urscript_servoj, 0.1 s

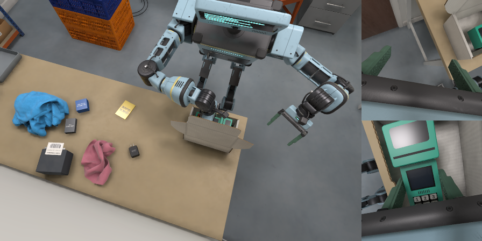R joints 118 17 -78 97 -92 83 -11, 496 35 847, 0 31 -95, 100 -1 -1, 60. L joints 85 69 -24 121 -93 87 9, 503 327 950, 46 -32 -83, -57 -82 0, 110. Torso joints 288. Base. Camera 958 1 1848, -38 -11 -92, -30 95 1
servoj([2.0520, 0.2958, -1.3585, 1.6914, -1.6007, 1.4520, -0.1849]) # right
rq_move(117) # right
servoj([1.4916, 1.2084, -0.4217, 2.1201, -1.6155, 1.5251, 0.1647]) # left
rq_move(0) # left
set_torso([0.288])
set_base([0.000, 0.000, 0.0000])

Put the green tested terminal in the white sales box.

servoj([1.9875, 0.2878, -1.4014, 1.6852, -1.6706, 1.3931, -0.1910]) # right
rq_move(140) # right
servoj([1.4887, 1.2108, -0.4198, 2.1203, -1.6138, 1.5218, 0.1629]) # left
set_base([0.000, 0.000, -0.0001])
